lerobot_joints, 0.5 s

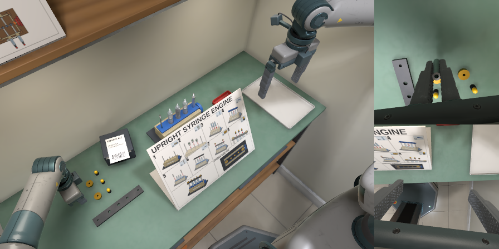R joints 122 44 -92 115 -61 97 -107, 482 -200 366, 0 0 -100, 0 -100 0, 128. L joints 101 66 -117 91 -86 73 -56, 583 525 60, 0 0 -100, 98 18 0, 12. Torso joints 679. Base. Camera 138 333 977, 49 -27 -83, -49 -87 0
{"right_j1.pos": 121.5, "right_j2.pos": 43.6, "right_j3.pos": -92.4, "right_j4.pos": 115.4, "right_j5.pos": -61.1, "right_j6.pos": 97.4, "right_j7.pos": -106.8, "right_grip.pos": 100, "left_j1.pos": 101.0, "left_j2.pos": 66.0, "left_j3.pos": -117.3, "left_j4.pos": 90.6, "left_j5.pos": -85.6, "left_j6.pos": 72.7, "left_j7.pos": -56.5, "left_grip.pos": 10, "t1.pos": 679.0, "forward.pos": 0.0, "left.pos": 0.0, "turn_left.pos": 0.0}

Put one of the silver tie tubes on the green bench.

{"right_j1.pos": 121.5, "right_j2.pos": 43.5, "right_j3.pos": -92.5, "right_j4.pos": 115.3, "right_j5.pos": -61.1, "right_j6.pos": 97.4, "right_j7.pos": -106.8, "right_grip.pos": 100, "left_j1.pos": 97.8, "left_j2.pos": 65.4, "left_j3.pos": -117.5, "left_j4.pos": 89.5, "left_j5.pos": -86.7, "left_j6.pos": 69.4, "left_j7.pos": -56.6, "left_grip.pos": 6, "t1.pos": 678.9, "forward.pos": 0.1, "left.pos": -0.1, "turn_left.pos": 0.0}
